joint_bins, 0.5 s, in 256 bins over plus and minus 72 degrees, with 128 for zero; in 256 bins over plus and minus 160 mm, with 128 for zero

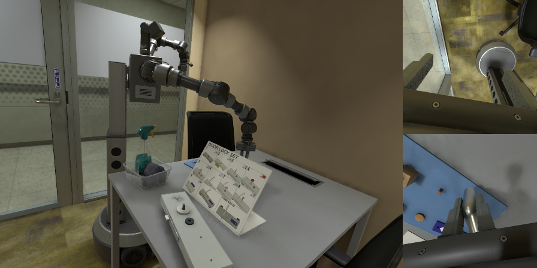R joints 80 31 -122 46 -56 18 -142, 617 -440 848, 0 0 -100, 97 -25 0, 19. L joints -15 138 18 106 -70 43 129, 426 468 1283, 0 0 -100, 0 -100 0, 110. Torso joints 831. Base. Camera -73 -1461 1313, 35 90 -26, 94 -33 10

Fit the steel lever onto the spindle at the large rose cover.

151 138 131 151 109 126 132 0 128 128 128 128 128 128 128 255 128 128 128 128
